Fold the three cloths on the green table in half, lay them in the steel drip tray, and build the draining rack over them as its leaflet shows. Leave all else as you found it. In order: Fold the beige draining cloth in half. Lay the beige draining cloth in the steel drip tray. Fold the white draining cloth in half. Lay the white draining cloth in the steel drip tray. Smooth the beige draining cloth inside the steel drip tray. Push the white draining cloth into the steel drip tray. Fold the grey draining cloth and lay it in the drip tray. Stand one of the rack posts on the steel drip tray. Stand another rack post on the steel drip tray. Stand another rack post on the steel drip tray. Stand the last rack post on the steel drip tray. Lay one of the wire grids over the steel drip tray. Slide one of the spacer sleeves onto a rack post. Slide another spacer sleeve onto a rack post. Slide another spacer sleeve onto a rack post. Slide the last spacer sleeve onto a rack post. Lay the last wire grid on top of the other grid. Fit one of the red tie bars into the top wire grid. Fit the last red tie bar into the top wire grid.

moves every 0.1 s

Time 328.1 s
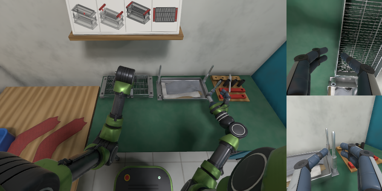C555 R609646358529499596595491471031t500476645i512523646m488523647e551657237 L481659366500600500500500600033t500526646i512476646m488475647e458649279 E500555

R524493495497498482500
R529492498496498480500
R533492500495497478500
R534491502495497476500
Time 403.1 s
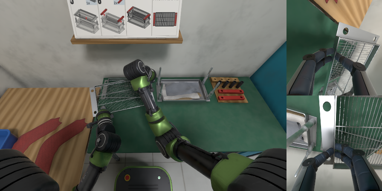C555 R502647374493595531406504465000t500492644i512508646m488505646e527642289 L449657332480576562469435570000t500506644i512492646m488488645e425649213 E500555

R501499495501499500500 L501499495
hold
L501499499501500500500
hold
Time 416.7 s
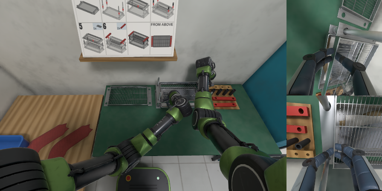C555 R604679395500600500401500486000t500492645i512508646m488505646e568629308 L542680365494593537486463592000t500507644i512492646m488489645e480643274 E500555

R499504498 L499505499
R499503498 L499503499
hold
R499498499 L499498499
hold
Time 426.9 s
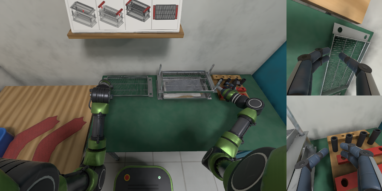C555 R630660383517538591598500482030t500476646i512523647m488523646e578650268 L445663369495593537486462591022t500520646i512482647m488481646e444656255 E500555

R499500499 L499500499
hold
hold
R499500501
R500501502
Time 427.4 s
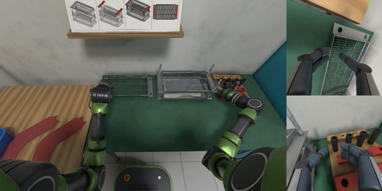C555 R630660383517538591598500482030t500476646i512523647m488523646e578650268 L445663369495593537486462591022t500520646i512482647m488481646e444656255 E500555

R501501504
R501502506
R501503508
R501503510
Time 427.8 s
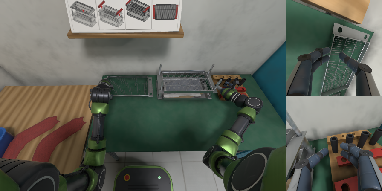C555 R630661385517538591598500482030t500476646i512523647m488523646e579649269 L445663369495593537486462591022t500520646i512482647m488481646e444656255 E500555

R502503511
R502503512
R502503511
R502503511
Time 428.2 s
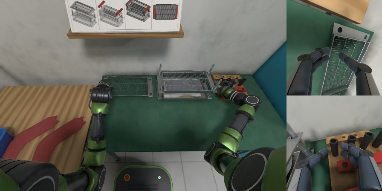C555 R631663390516538591598500482030t500476646i512523647m488523646e580648272 L445663369495593537486462591022t500520646i512482647m488481646e444656255 E500555

R501502510
R501502509
R501500507
R500499505
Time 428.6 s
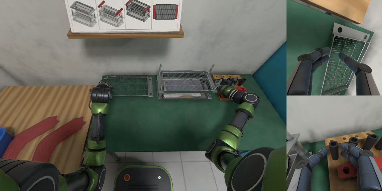C555 R632664393516538591598500482030t500476646i512523647m488523646e582646275 L445663369495593537486462591022t500520646i512482647m488481646e444656255 E500555

R500499503
hold
hold
hold
Rt500505500i500496500m500496500
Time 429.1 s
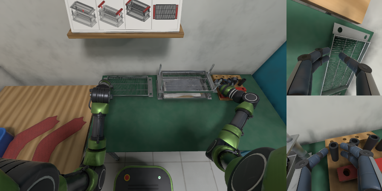C555 R632664394517538591598500482030t500476646i512523647m488523646e582646275 L445663369495593537486462591022t500520646i512482647m488481646e444656255 E500555

Ri500495500m500495500
Rt500506500i500495500
Rt500506500i500495500m500495500
Rt500506500i500495500m500495500
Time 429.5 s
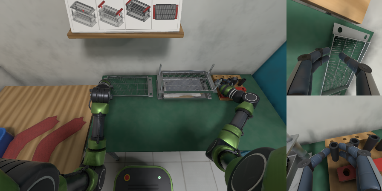C555 R632664394517538591598500482019t500482646i512518647m488518646e582646275 L445663369495593537486462591022t500520646i512482647m488481646e444656255 E500555

Rt500503500i500495500
Rt500503498i500498499m500498499
R499499499t500507497i500496498m500496498
Rt500511495i500493497m500493497
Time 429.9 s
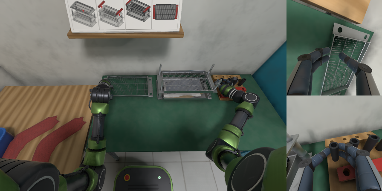C555 R632664394517538591598500482017t500483645i512517647m488517647e582646275 L445663369495593537486462591022t500520646i512482647m488481646e444656255 E500555

hold
Ri500492497
Rt500508497m500492497
hold
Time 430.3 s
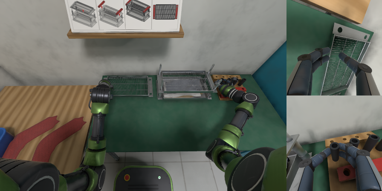C555 R632664394517538591598500482015t500485645i512517646m488517646e582646275 L445663369495593537486462591022t500520646i512482647m488481646e444656255 E500555

hold
hold
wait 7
R499496499
R499492499
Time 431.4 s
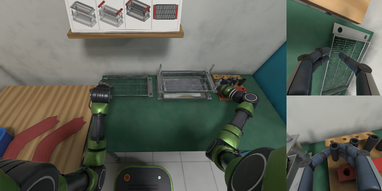C555 R632664394517538591598500482015t500485645i512516646m488517646e582646275 L445663369495593537486462591022t500520646i512482647m488481646e444656255 E500555

R499486499
R499481499
R499477499
R499474499
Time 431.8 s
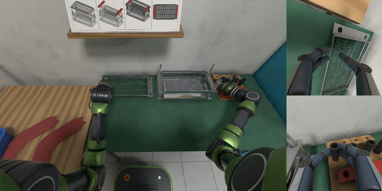C555 R632659394517538591598500482015t500485645i512516646m488517646e582646275 L445663369495593537486462591022t500520646i512482647m488481646e444656255 E500555

R500470499
R500466499500499500500
R500463500
R500460500501499500500
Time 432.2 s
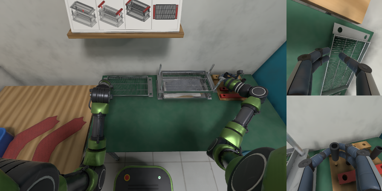C555 R632648394516538591599500483015t500485645i512516646m488517646e584645277 L445663369495593537486462591022t500520646i512482647m488481646e444656255 E500555

R499459500
R499458500
R497457501500502500500
R494456503500505500500
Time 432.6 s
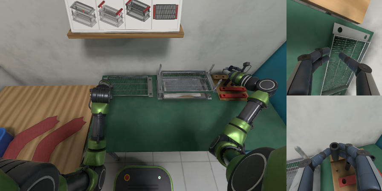C555 R632634394516537591598500483015t500485645i512516646m488517646e586643279 L445663369495593537486462591022t500520646i512482647m488481646e444656255 E500555

R487457504500509500500
R482458505500511500500 L499500499
R477465506499513500500
R475473507499514500500
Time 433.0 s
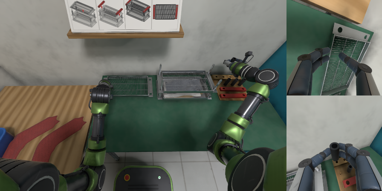C555 R627621396526538589596500471015t500485645i512516646m488517646e583642282 L445663369495593537486462591022t500520646i512482647m488481646e444656255 E500555

R472482507498515500500
R471488507498515500500
R470492507498514500500
R470494506498513500500
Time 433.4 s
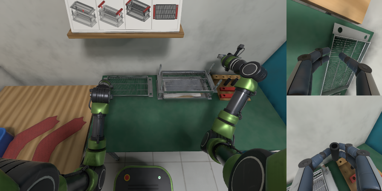C555 R618616399541541582589499455015t500485645i512516646m488517646e577644284 L445663369495593537486462591022t500520646i512482647m488481646e444656255 E500555

R471495506499511500500
R474496505499510499500
R479497504499507499500
R484498503499506500500
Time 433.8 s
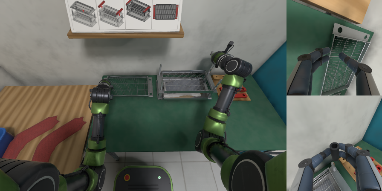C555 R611615401550542576584498446015t500485645i512516646m488517646e571644286 L445663369495593537486462591022t500520646i512482647m488481646e444656255 E500555

R490499501
hold
Rt500507498m500491497
R499499499
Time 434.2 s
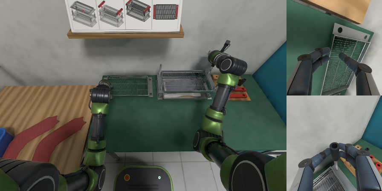C555 R607615401553542573582498442015t500485645i512516646m488517646e569644286 L445663369495593537486462591022t500520646i512482647m488481646e444656255 E500555

hold
hold
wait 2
R500500499
hold
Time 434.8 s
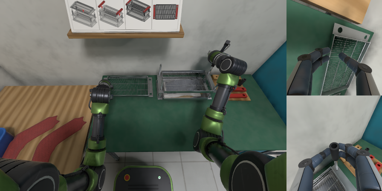C555 R607615401553542574582498442015t500484645i512516646m488517646e569644286 L445663369495593537486462591022t500520646i512482647m488481646e444656255 E500555

hold
R500500499499500500500
R500502499498500501500
R501504500498500502500
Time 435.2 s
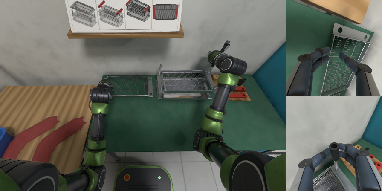C555 R608616402553544573582498442015t500484645i512516646m488517646e569644286 L445663369495593537486462591022t500520646i512482647m488481646e444656255 E500555

R500506499498500502500
R500506499
R500506499
R500506499
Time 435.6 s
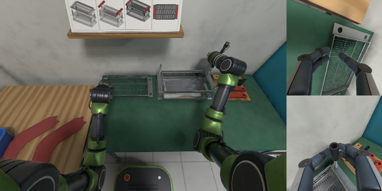C555 R608618402552546572582498442015t500484645i512516646m488517646e569644286 L445663369495593537486462591022t500520646i512482647m488481646e444656255 E500555

R500506499
R499506499
R499506499
R499506499
